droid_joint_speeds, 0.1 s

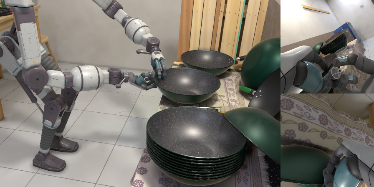R joints 29 6 -42 88 -91 -28 -63, 665 80 637, 87 0 50, 46 40 -79, 0, tips 24 46 133, 28 68 135, 9 56 79. L joints 58 49 -59 93 135 -22 -90, 672 105 629, 25 -51 -83, -39 73 -56, 4, tips 26 -58 152, 31 -98 155, 2 -66 152. Torso joints 394. Base. Camera 923 -1478 1347, -20 87 -46, 97 23 2

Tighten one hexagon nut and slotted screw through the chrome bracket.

[0.00, 0.00, 0.00, 0.00, 0.00, 0.00, 0.00, 1.00, 0.000, 0.000, 0.000, 0.000, 0.000, 0.000, 0.000, 0.000, 0.000, 0.42, 0.15, -0.63, 0.24, -0.45, 0.57, 0.45, 1.00, 0.000, 0.000, 0.000, 0.000, 0.000, 0.000, 0.000, 0.000, 0.000, 0.000, 0.000, 0.000, 0.00]
